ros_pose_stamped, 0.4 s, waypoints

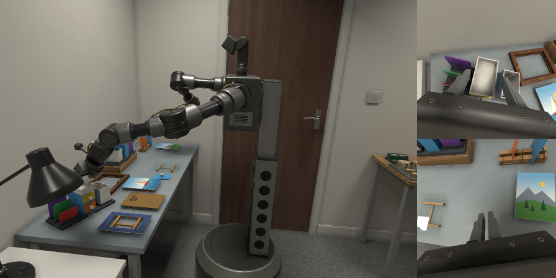R 470 -277 885, 55 15 -82, 26 -97 0, 8. L 705 530 915, 61 -28 -74, -41 -91 0, 68. Base. Camera 91 1504 1397, 8 -96 -28, -100 -9 3
right_pose: {position: {x: 0.4699, y: -0.2766, z: 0.8854}, orientation: {x: -0.945, y: -0.125, z: -0.299, w: 0.039}}
right_gripper: {position: 0.0081}
left_pose: {position: {x: 0.7047, y: 0.5304, z: 0.9148}, orientation: {x: 0.911, y: -0.196, z: 0.354, w: 0.076}}
left_gripper: {position: 0.0676}
base: {forward: 0.0000, left: 0.0000, turn_left: 0.000}

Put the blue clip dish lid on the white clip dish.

right_pose: {position: {x: 0.4705, y: -0.2769, z: 0.8847}, orientation: {x: -0.946, y: -0.123, z: -0.297, w: 0.039}}
right_gripper: {position: 0.0091}
left_pose: {position: {x: 0.6994, y: 0.5219, z: 0.9188}, orientation: {x: 0.912, y: -0.197, z: 0.352, w: 0.077}}
base: {forward: 0.0002, left: 0.0000, turn_left: 0.001}
